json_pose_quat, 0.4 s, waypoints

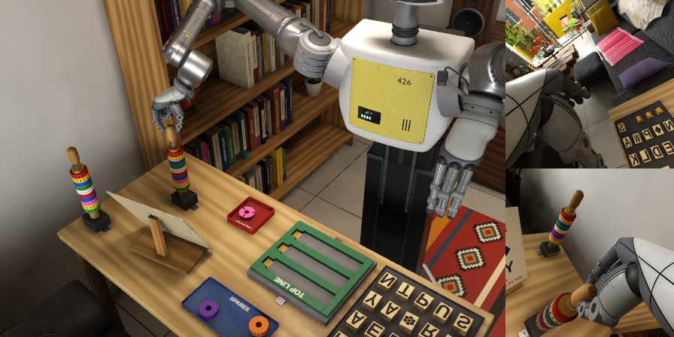R 366 -596 1110, 1 0 -100, 41 -91 0, 13, tips 15 30 134, 17 69 135, 7 48 67, -11 46 60. L 499 247 1339, 0 0 -100, -100 0 0, 104, tips 9 10 133, 25 -112 135, 6 -113 135, -11 -113 131. Base. Camera 1267 374 1990, -62 -46 -63, -55 83 -7
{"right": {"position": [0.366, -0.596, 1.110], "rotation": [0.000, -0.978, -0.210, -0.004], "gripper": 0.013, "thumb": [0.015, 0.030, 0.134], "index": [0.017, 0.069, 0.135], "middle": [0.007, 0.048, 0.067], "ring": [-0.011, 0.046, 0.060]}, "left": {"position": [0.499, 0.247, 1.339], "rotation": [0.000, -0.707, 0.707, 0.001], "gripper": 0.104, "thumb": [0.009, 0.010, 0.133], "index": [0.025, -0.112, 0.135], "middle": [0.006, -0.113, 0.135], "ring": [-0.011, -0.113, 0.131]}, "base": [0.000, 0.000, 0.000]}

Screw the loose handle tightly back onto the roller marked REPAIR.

{"right": {"rotation": [0.001, -0.975, 0.223, -0.003], "gripper": 0.000, "thumb": [0.017, 0.045, 0.130], "index": [0.019, 0.053, 0.130], "middle": [0.007, 0.048, 0.068], "ring": [-0.011, 0.045, 0.061]}, "left": {"position": [0.500, 0.247, 1.339], "rotation": [-0.001, -0.707, 0.707, 0.000]}, "base": [0.000, 0.000, 0.001]}
